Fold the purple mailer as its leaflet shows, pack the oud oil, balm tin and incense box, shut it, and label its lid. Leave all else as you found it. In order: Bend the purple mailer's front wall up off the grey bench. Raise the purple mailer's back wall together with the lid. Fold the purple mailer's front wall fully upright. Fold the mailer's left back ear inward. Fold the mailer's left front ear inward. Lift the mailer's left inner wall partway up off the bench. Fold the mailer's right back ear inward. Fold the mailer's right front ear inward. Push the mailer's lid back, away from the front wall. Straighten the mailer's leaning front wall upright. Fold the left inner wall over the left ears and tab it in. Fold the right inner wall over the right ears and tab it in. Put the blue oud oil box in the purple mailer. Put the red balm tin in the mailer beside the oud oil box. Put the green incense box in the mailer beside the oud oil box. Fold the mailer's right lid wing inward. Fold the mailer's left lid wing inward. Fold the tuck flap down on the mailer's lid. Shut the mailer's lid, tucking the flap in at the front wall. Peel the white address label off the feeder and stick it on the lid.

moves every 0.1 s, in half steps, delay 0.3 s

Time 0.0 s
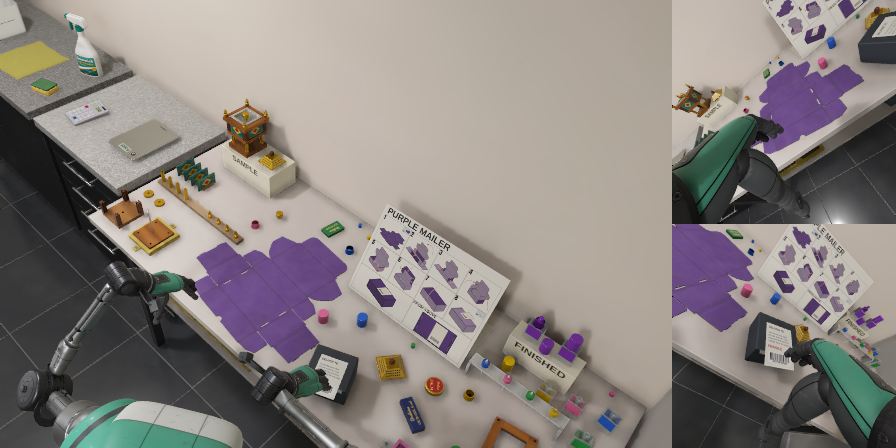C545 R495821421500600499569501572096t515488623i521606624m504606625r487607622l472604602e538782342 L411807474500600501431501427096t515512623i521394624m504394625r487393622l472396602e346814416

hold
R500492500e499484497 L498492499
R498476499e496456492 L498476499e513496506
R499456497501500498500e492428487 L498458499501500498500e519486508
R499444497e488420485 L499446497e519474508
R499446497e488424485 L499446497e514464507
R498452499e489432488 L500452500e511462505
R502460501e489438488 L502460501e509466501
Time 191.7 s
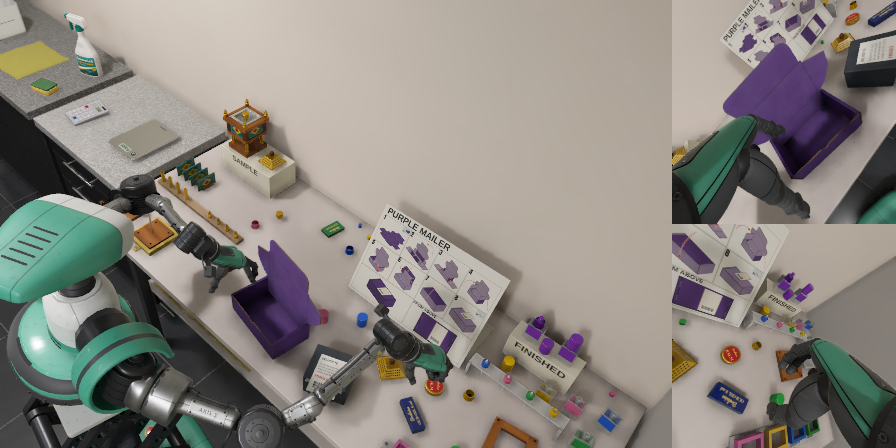C545 R570805426507599484596498529049t515515624i524579625m506579625r490540567l479539560e477782380 L447805495494600497410493457096t515512623i524397625m506394625r490460566l479461560e376780550

R502556501e504566505 L500554500e514586493
R500546500e505558503 L500546500e515574495
R498540499499500502500e508554503 L498540499e517566497
R498542499e508556503 L498542499e518568498
R500542500e506560502 L500544500e519572496
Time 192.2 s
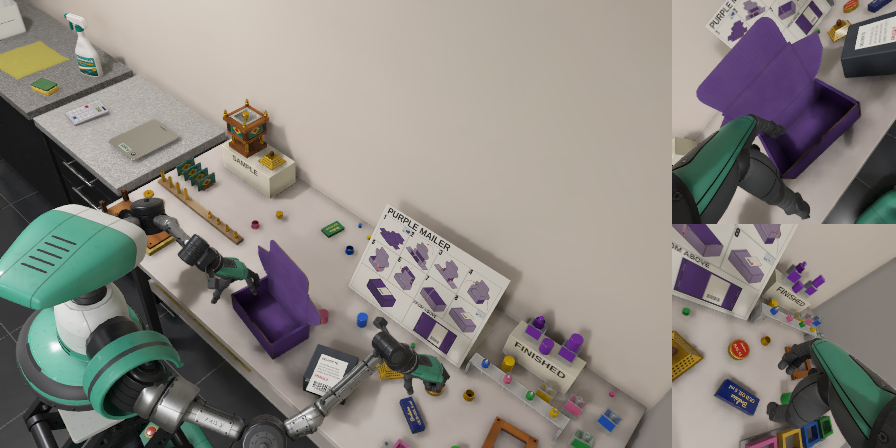C545 R570818426506599484596499529049t515515624i524579625m506579625r490540567l479539560e477798381 L448817495493600496410492457096t515512623i524397625m506394625r490460566l479461560e379801549

R500542500e506562502 L502544501e520572494
R500538500e506560502 L500540500e522560500
R498532499501500498500e508560503 L498534499e523544508
R497520498e509554504 L498522499501500498500e526528512
R498504499e506532506 L498506499
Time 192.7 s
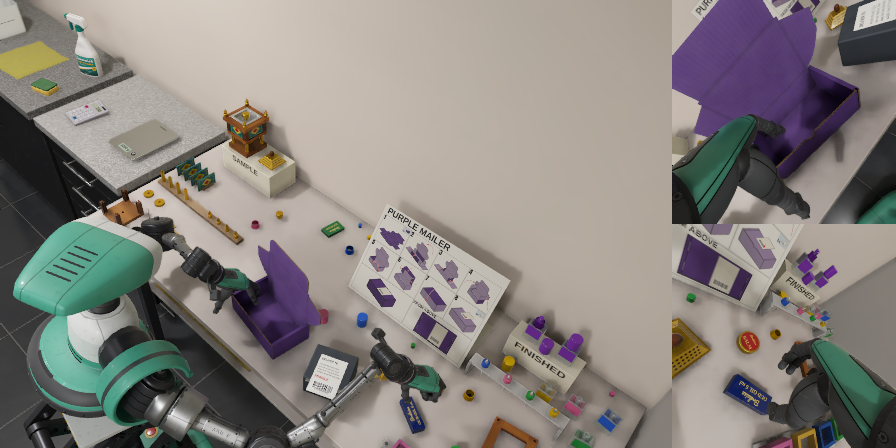C545 R570831426506598484596499529049t515515624i524579625m506579625r490540567l479539560e479813382 L448830495493600496410492456096t515512623i524397625m506394625r490460566l479461560e384820548

R498494499e502510504
R498492499
L497502498
hold
hold
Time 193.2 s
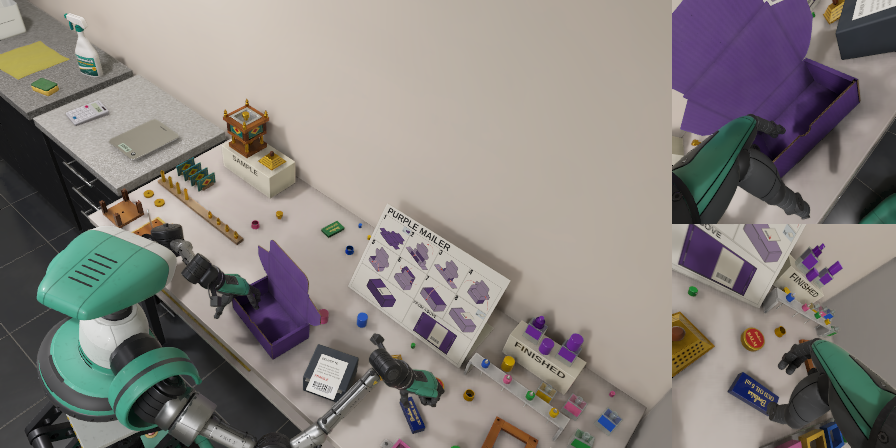C545 R570835426507599484596498530049t515515624i524579625m506579625r490540567l479539560e481823383 L448835495494600496410493457096t515512623i524397625m506394625r490460566l479461560e388826550

hold
hold
hold
hold
hold
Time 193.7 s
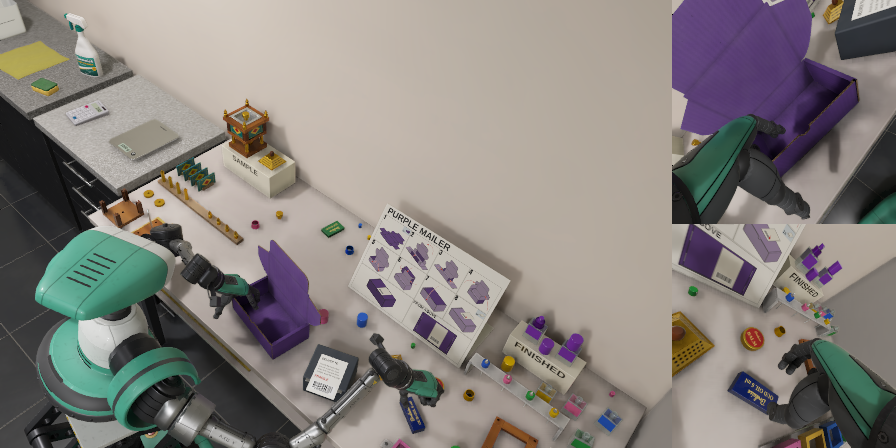C545 R570835426506599484596498529049t515515624i524579625m506579625r490540567l479539560e481823383 L447835495494600496410493457096t515512623i524397625m506394625r490460566l479461560e388826550

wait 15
R494516498
R488544497498498499500
R488560497
R494560498
R498546499
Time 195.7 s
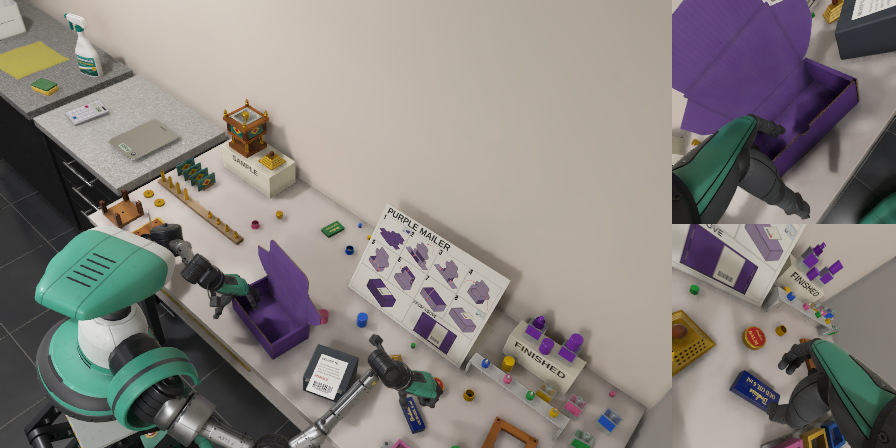C545 R569837426507599484596498530049t515515624i524579625m506579625r490540567l479539560e481824382 L447835495494600496410493457096t515512623i524397625m506394625r490460566l479461560e388826550

R500536500 L500500500
R500524500
R500516500
R498510499
R498508499
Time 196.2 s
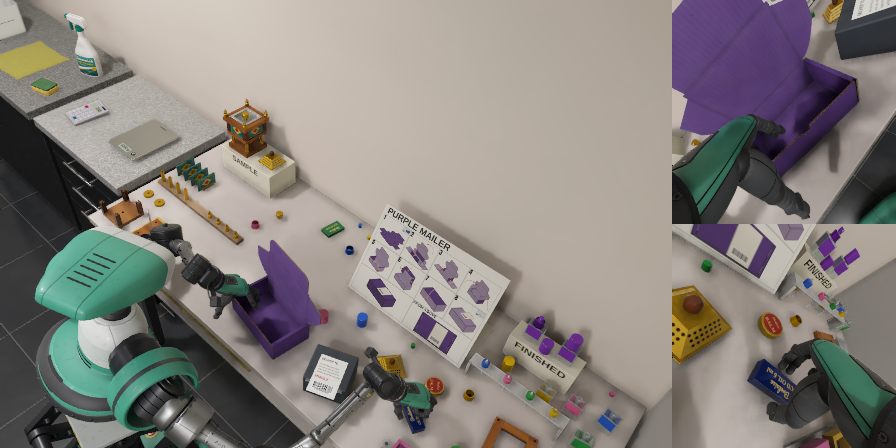C545 R568850425507598483595498530049t515515624i524579625m506579625r490540567l479539560e477829378 L447835495494600496410493457096t515512623i524397625m506394625r490460566l479461560e388826550

R500510500
Rt500500501
R500506500t500506500i500494500m500494500
R500502500t500512500i500489500m500488500
Ri500488500m500488500
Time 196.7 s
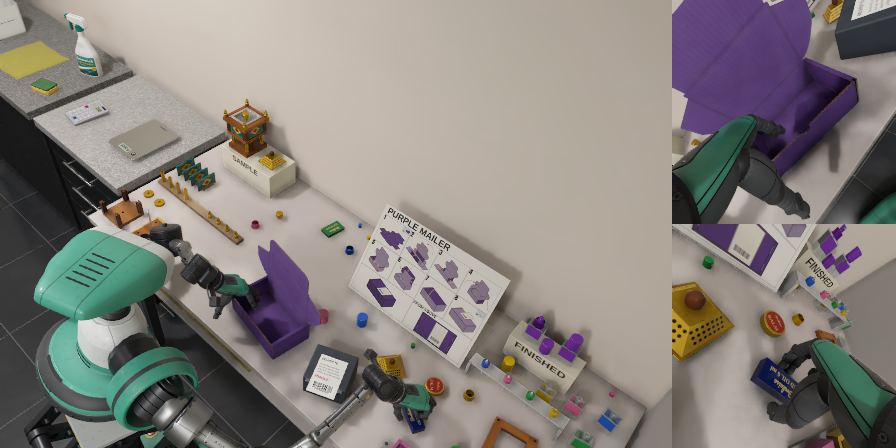C545 R568851425507598484595498530048t515515624i523578625m506579625r490540567l479539560e476829378 L447835495494600496410493457096t515512623i524397625m506394625r490460566l479461560e388826550

R501504498t501511500i500489500
R498506499t501502499i500500499m500499499r500500499l500500499
Rt501507498i499499499m500498498r500500497l500500498
R498506499t501510497i499497498m500496497l500500497
Rm500495498r500500497l501500497
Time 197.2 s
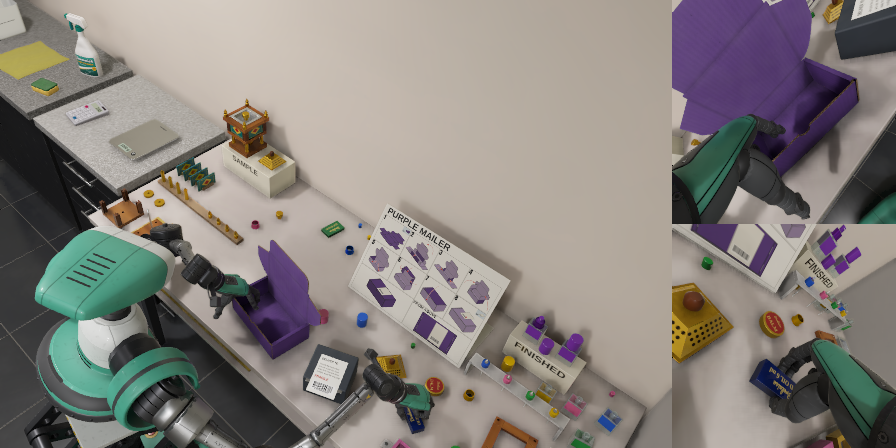C545 R568851425508598484595498530031t515523625i524569626m506569626r490540567l479539560e477829378 L447835495494600496410493457096t515512623i524397625m506394625r490460566l479461560e388826550

Rt501510498i500494499m500494499r500500497
Rr500500497l501501498
hold
Rr500500497l500500498
hold
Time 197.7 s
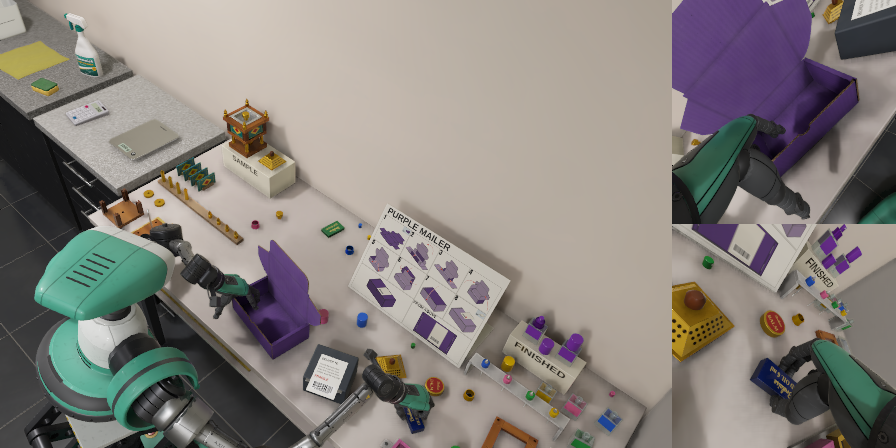C545 R568851425507598484595498530030t515525624i524570625m507570625r490540562l479539556e476829378 L447835495494600496410493457096t515512623i524397625m506394625r490460566l479461560e388826550

Rr500501497l500500498
hold
hold
Rr499501498l500501499
hold
hold
Rr500502499l500501499
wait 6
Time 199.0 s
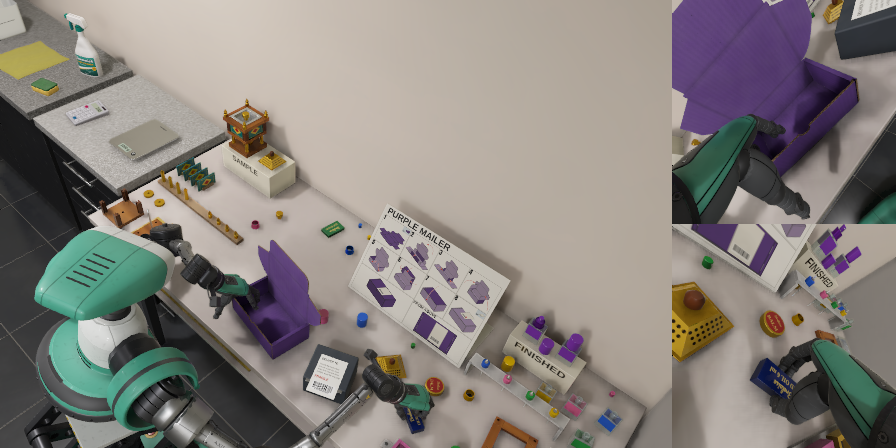C545 R568851425507598484595498530030t515525624i524570625m507569625r490543556l478542551e476829378 L447835495494600496410493457096t515512623i524397625m506394625r490460566l479461560e388826550

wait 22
R500502500 L500494500503500499500t500497501i500499500e502488504
R500490500 L494468498504496498500t500492501i500504500m500505500e510448514
R498472499 L491436496505494496500i500504500e515406522
R498444499t500506499i500497500m499496499 L486420496506492494500i500504500m500505500e514386519
R492424502501496498500 L485416497506490494500t500499500i501500500m500501500e508386513
R461428512500482500500 L485418497506490494500i500501500m500503500e503392507
R429440525500466500500t500507499 L487416498503492495500e496398502
R409452533500458500500 L487414506502492497500e478394505
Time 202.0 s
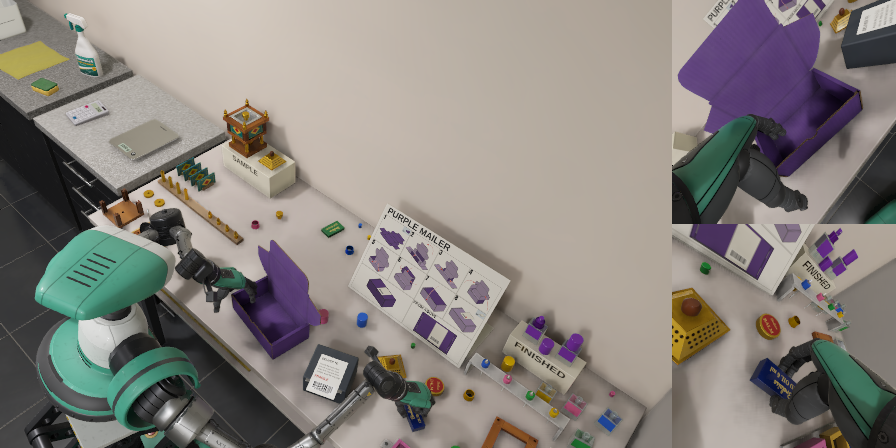C545 R568846425507598484595498530030t515524624i524569625m506569625r490543556l478542551e477827379 L446824494497600500412497453089t515504624i524401625m506399625r490460566l479461560e391810553

R402458536499456502500t500509498i499496499m500495498 L486410517501492498500e460394507
R400462539499456502500t501510498e488494478 L486408524500492500500e447394504
R399470544501456503500t501511498i499495499m500494498e484502477 L483414529499492502500e435404500
R400478547501456503500e485506483 L469432551500492500500e409426512
R400484547502456501500 L450452575500492500500e383452526
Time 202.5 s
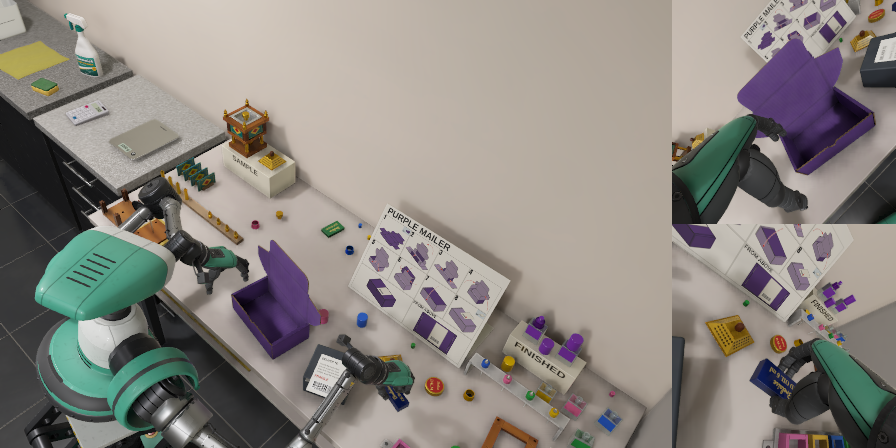C545 R554832431511598486586497552030t515524624i524569626m506569625r490543556l478542551e475824371 L443805495501600503415502447087t515504624i524402625m506402625r490460566l479461560e387783554

R398490550499456502500 L438466591500490500500e367472527
R400494554499456502500 L440470587500490500500e376482517
R403496556499454502500 L462480554e422490506
R403504556501454503500 L485492519
R407508558501456503500
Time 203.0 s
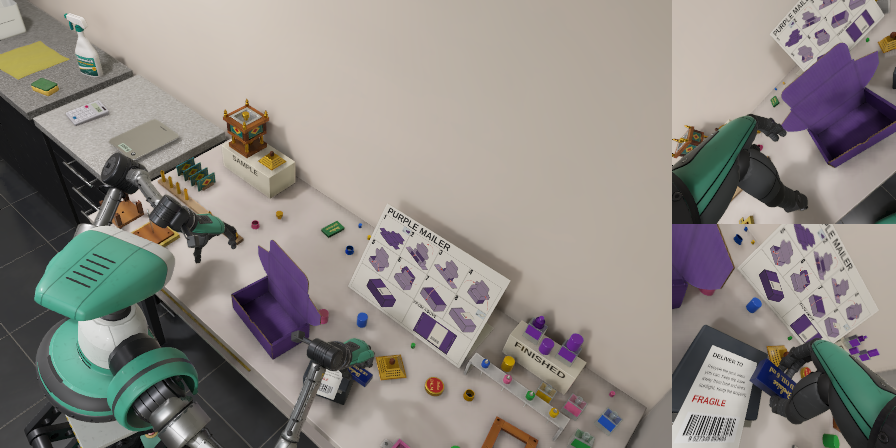C545 R526826443516598491557498582030t515524624i523569625m506569625r490543556l478542551e472826367 L433787510500600503420502440087t515504624i524402625m506402625r490460566l479461560e362766558

R409510562501456503500
R408508567502456501500
R410510568502456501500
R415510571502456501500
R418510573499456502500
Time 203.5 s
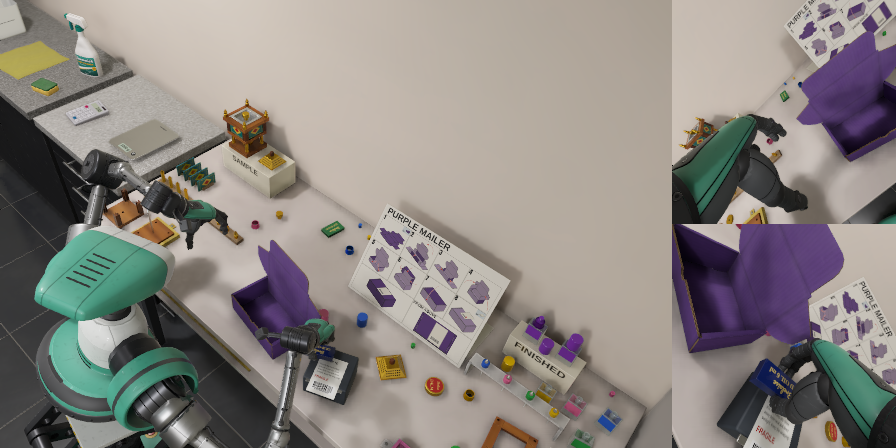C545 R502826458518598497521499598030t515524624i523569625m506569625r490543556l478542551e473829372 L428784517500600503421502438087t515504624i524402625m506402625r490460566l479461560e352765559

R422508578499456502500
R424504582502456501500e517520590
R428500584502456501500e513518597
R437496581502458501500t500509498i500496499m500496499
R460496553502474501500t500507498i500497499
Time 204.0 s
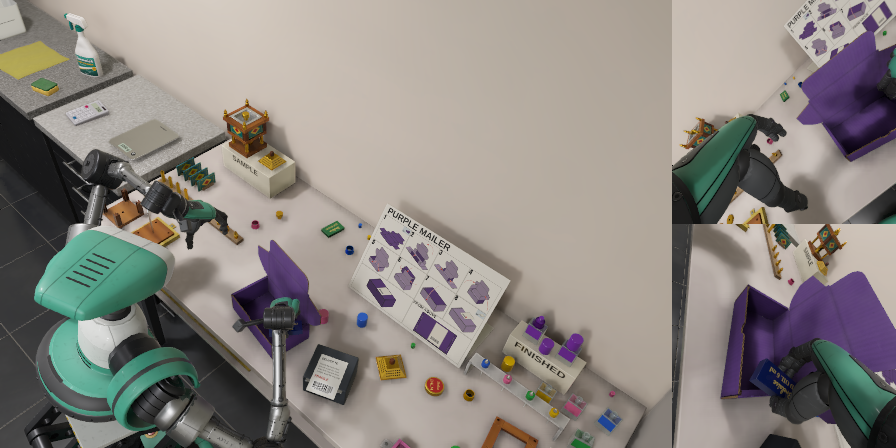C545 R480829477517598503482500598030t515524624i523569625m506569625r490543556l478542551e478833387 L428784517500600503421502438087t515504624i524402625m506402625r490460566l479461560e352765559

R485498519502490501500t500509498i500496499
Rt500508498i500497499
Rt500507499m500496499
hold
hold
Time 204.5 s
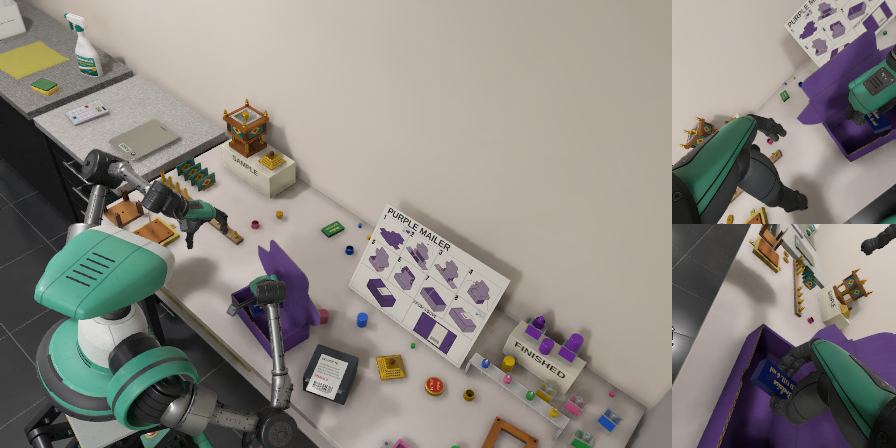C545 R467829493515599508456499590030t514524624i524569625m506569625r490543556l478542551e480835405 L428784517500600503421502438087t515504624i524402625m506402625r490460566l479461560e352765559

hold
hold
L500498500
hold
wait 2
R509508508 L500500500
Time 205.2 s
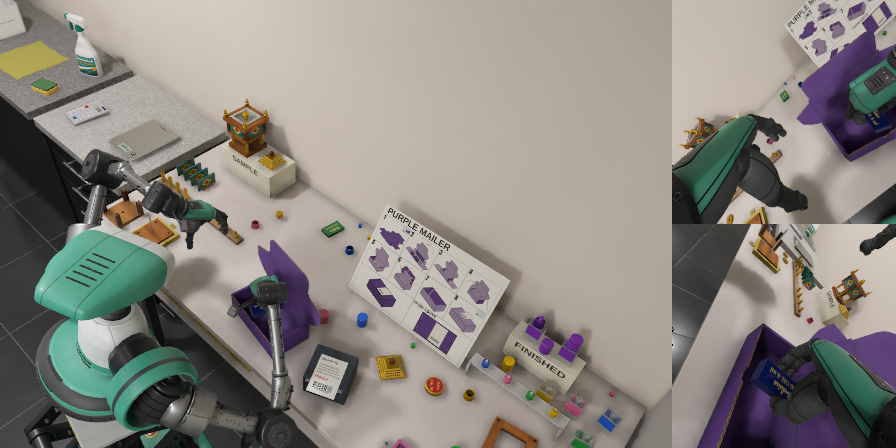C545 R468829492514599509456498590030t514524624i524569625m506569625r490543556l478542551e480835405 L428784517500600503421502438087t515504624i524402625m506402625r490460566l479461560e352765559

R526524522
R530546524
R518568512
R505574503501500498500t501509498
R501564498t501508499
R498546499
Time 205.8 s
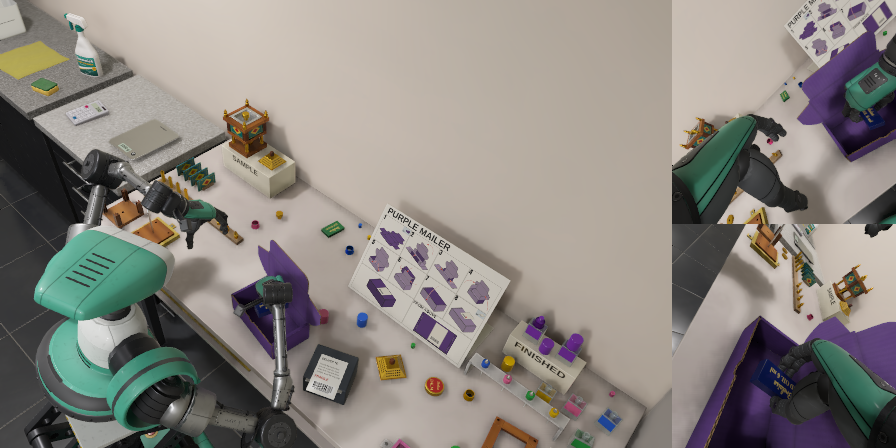C545 R472833496514599509456498590030t514524624i524569625m506569625r490543556l478542551e479836405 L428784517500600503421502438087t515504624i524402625m506402625r490460566l479461560e352765559

R498532499
R500520500
R500514500
R500510500
R500508500
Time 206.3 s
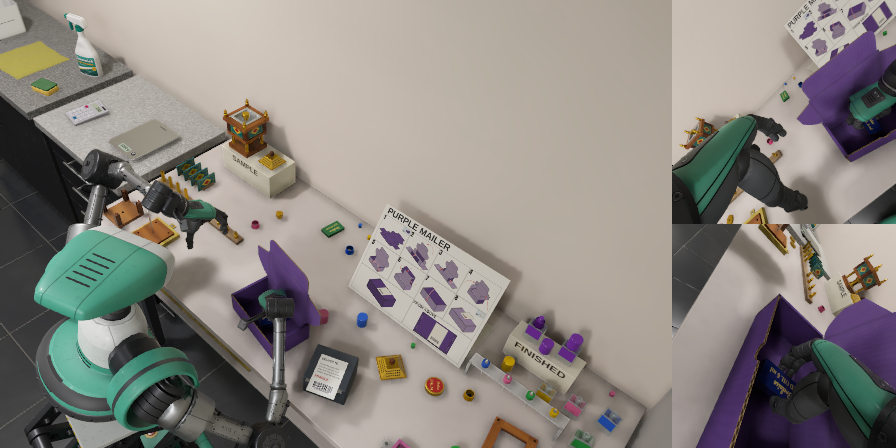C545 R472848496515598509456498590030t515524625i524569625m506569625r490543556l478542551e475842399 L428784517500600503421502438087t515504624i524402625m506402625r490460566l479461560e352765559

R500508500
Rt501509498i499496500m500495498
Rt502510498
Rt502511497m500494498
hold
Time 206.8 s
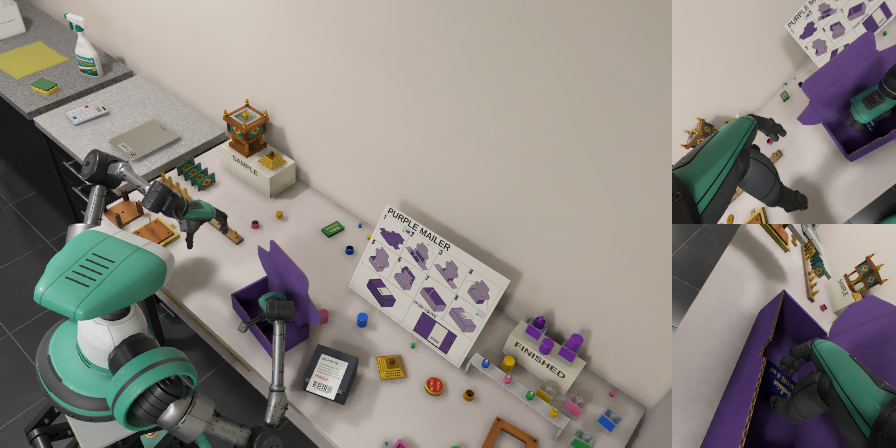C545 R472850496515598510456498590030t514524625i524569625m506569625r490543556l478542551e475842398 L428784517500600503421502438087t515504624i524402625m506402625r490460566l479461560e352765559

R501506498t501506499i500498500m500497499 L495500511500498500500
R501500498t499500500i501500500m499500500 L483502529500496500500
R501498498496500499500t499499500i500501500m500501500 L475506546500492500500
Rt500498500i500502500m500502500 L471506551500492500500
R500486500t500498500i500502500m500502500 L471504551500492500500
R500464500i500502500m500502500 L473504549500492500500
